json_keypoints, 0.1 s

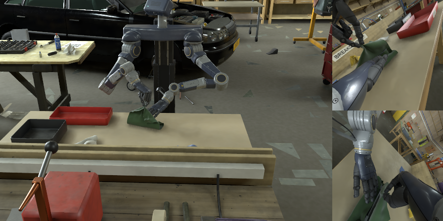R 478 -80 953, 20 -5 -98, 24 97 0, 0, tips 15 40 123, 16 54 124, 7 45 63, -11 43 56, -22 42 51. L 407 -40 814, 12 -24 -96, -76 60 -24, 30, tips 55 -104 75, 27 -143 97, 5 -153 102, -17 -145 97, -39 -123 85. Base. Camera 2239 151 1744, -90 -5 -43, -6 100 -1
{"right": {"points": [454.2, -74.4, 1070.1, 476.1, -89.8, 952.7, 480.8, -70.4, 952.7], "thumb": [15.2, 40.3, 122.8], "index": [16.4, 54.4, 124.2], "middle": [6.9, 45.1, 63.0], "ring": [-10.6, 43.2, 55.7], "little": [-22.2, 41.7, 50.7]}, "left": {"points": [392.3, -12.2, 930.1, 388.4, -25.4, 808.4, 426.1, -55.4, 820.5], "thumb": [55.4, -103.7, 74.8], "index": [26.6, -143.5, 96.6], "middle": [4.6, -153.4, 101.8], "ring": [-17.3, -144.7, 97.5], "little": [-39.4, -123.2, 85.0]}, "base": [0.0, 0.0, 0.000]}

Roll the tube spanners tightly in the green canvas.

{"right": {"points": [454.0, -74.3, 1070.6, 475.9, -89.7, 953.2, 480.6, -70.3, 953.2], "thumb": [18.5, 64.0, 111.9], "index": [21.3, 31.0, 112.1], "middle": [6.8, 44.4, 63.6], "ring": [-10.8, 43.4, 55.4], "little": [-21.8, 41.7, 50.7]}, "left": {"points": [395.7, -13.6, 932.0, 389.7, -26.0, 810.2, 427.6, -56.1, 821.5], "thumb": [55.2, -103.8, 74.8], "middle": [3.6, -153.3, 101.9], "ring": [-17.5, -145.2, 98.0], "little": [-39.4, -123.3, 84.9]}, "base": [-0.1, 0.0, 0.000]}
